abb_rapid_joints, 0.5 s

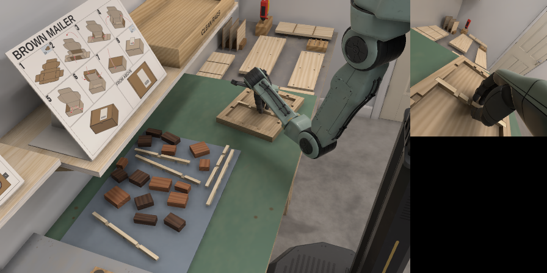R joints 36 10 98 -36 -89 61, 433 -402 37, 1 -5 -100, -22 -98 5, 16, tips 19 39 148, 30 74 150, 8 74 150, -13 50 73. Torso joints 668. Base. Camera 122 996 1050, 30 -71 -64, -93 -36 -3
MoveAbsJ [36.4,10.4,97.7,-35.6,-88.7,60.9], vmax, fine, tool0;
g_MoveTo 16.4;
Set_thumb [18.9,38.6,148.3];
Set_index [30.3,74.1,150.0];
Set_middle [7.6,74.1,150.2];
Set_ring [-13.4,49.9,72.6];
Set_torso [667.9];
Set_base [0.0,0.0,0.0];

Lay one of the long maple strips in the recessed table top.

MoveAbsJ [33.7,8.6,105.6,-34.3,-91.6,54.8], vmax, fine, tool0;
g_MoveTo 19.9;
Set_thumb [18.9,36.6,149.3];
Set_index [30.3,75.1,150.0];
Set_middle [8.6,76.1,150.2];
Set_ring [-13.3,48.2,80.0];
